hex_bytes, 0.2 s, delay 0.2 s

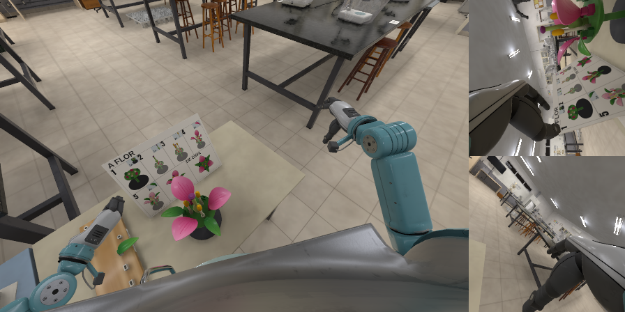R 295 391 425, -2 88 47, -5 -47 88, 96, tips 15 -12 123, 21 106 124, 4 106 125. L -382 521 196, -44 47 76, -68 37 -63, 21, tips 15 -22 124, 15 -72 125, 7 -44 74. Base. Head -13 53. Camera 1537, 0 80 60, 100 0 0

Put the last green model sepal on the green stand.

8008008008008008000008008008008008008008008008008A4A0A8964B57BC64DC83800800800800800800800800800800800800800800
